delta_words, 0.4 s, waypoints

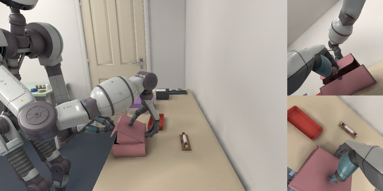R -42 421 838, -61 79 2, 79 61 -3, 76, tips 22 10 154, 30 107 154, 6 107 154. L -191 413 840, 93 37 -2, -37 93 1, 0, tips 19 -51 153, 30 -64 155, 6 -64 154. Base. Camera 1295, -2 29 96, 100 6 0

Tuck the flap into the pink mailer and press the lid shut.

R left 1 down 1 tipaway 0 close 3t500500499i500500500m500499500 L right 19 down 5 near 1 tipaway 1 tipleft 7 open 1t503491498i499506498m500502499 B500500500
